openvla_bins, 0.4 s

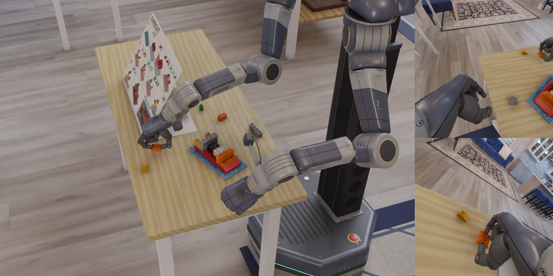R -169 36 1621, 2 75 66, -100 1 2, 15, tips 17 25 107, 17 67 108, 6 43 68, -10 40 60, -21 39 54. L 80 159 1337, 9 25 96, 88 -47 4, 12, tips 15 -28 124, 15 -66 125, 6 -43 74, -10 -40 66, -21 -39 60. Base. Camera 1111, -2 -75 -66

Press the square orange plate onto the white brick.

165 100 96 125 97 101 1 128 128 128 128 128 128 128 129 126 128 129 127 128 129 127 128 128 128 128 128 128 32 128 128 128 128 128 128 128 128 128 128 128 128 128 128 128 128 128 128
